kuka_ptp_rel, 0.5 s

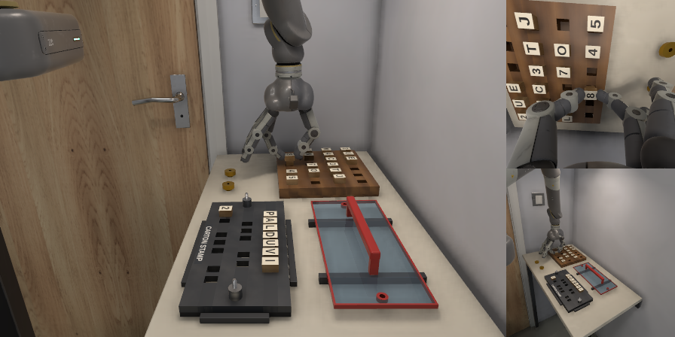R joints -13 58 18 97 -41 35 -128, 560 252 61, 0 0 -100, -98 19 -1, 18, tips 0 -22 175, 30 106 171, 0 19 178, -30 106 171. Torso joints 949. Camera 347 -590 354, 13 92 -36, 99 -16 -4

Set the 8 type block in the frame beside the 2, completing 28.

PTP_REL {A1 3.79, A2 -9.19, A3 -0.53, A4 12.86, A5 1.80, A6 -4.82, A7 -0.08}
GRIP(3.5)
SET_index({index_x 0.0, index_y -3.7, index_z 1.8})
SET_ring({ring_x 0.0, ring_y -4.7, ring_z 2.8})
